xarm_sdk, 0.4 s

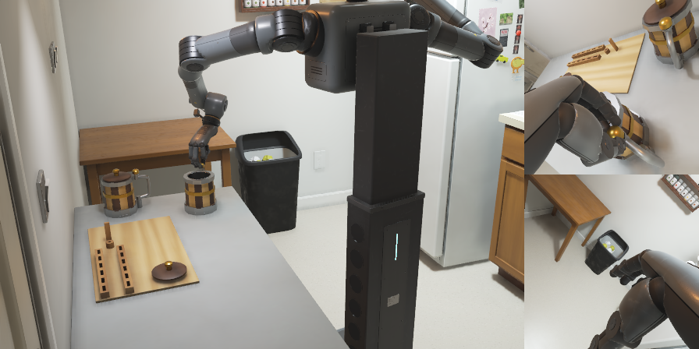R 374 -478 1342, 0 0 -100, 100 0 0, 96, tips 17 -13 122, 29 106 123, 6 107 125, -18 107 121. L 462 356 969, 0 0 -100, 54 -84 0, 16, tips 17 -30 123, 25 -61 124, 6 -62 125, -14 -43 56. Base. Camera -1296 1072 1603, 82 -45 -34, -49 -87 -3
right.set_servo_cartesian([374.0, -478.0, 1342.2, -180.0, 0.0, 90.0])
right.set_gripper_position(850)
right.move_thumb(16.8, -12.7, 121.9)
right.move_index(29.1, 106.0, 123.5)
right.move_middle(5.6, 107.0, 124.6)
right.move_ring(-18.0, 106.8, 121.1)
left.set_servo_cartesian([461.9, 356.2, 969.1, 179.8, -0.1, 32.5])
left.set_gripper_position(138)
left.move_thumb(17.3, -29.6, 123.3)
left.move_index(24.8, -61.3, 124.4)
left.move_middle(5.6, -62.0, 124.8)
left.move_ring(-13.6, -43.1, 56.2)
base.move(0.0, 0.0, 0.0)

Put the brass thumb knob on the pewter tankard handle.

right.set_servo_cartesian([373.8, -477.4, 1342.6, -180.0, 0.0, 90.0])
left.set_servo_cartesian([462.1, 355.7, 968.9, 180.3, 0.0, -9.5])
left.set_gripper_position(9)
left.move_thumb(18.1, -43.1, 119.5)
left.move_index(24.8, -54.9, 122.9)
left.move_middle(5.6, -55.3, 121.8)
left.move_ring(-13.4, -43.2, 56.2)
